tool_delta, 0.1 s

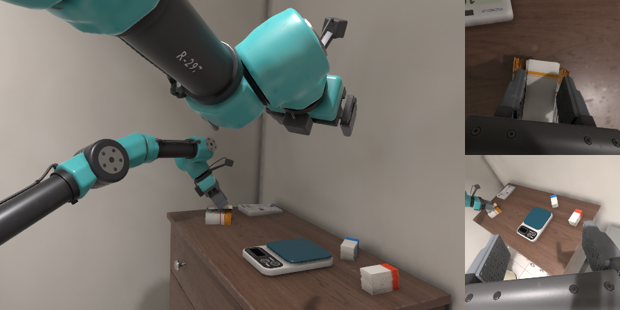R 129 14 588, 39 36 85, 88 11 -45, 94. L -25 333 1262, 60 80 4, 7 -1 -100, 42. Camera 1353, 1 13 99, 100 -4 0

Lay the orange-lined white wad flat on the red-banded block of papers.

R500500500 L495498508500500500486
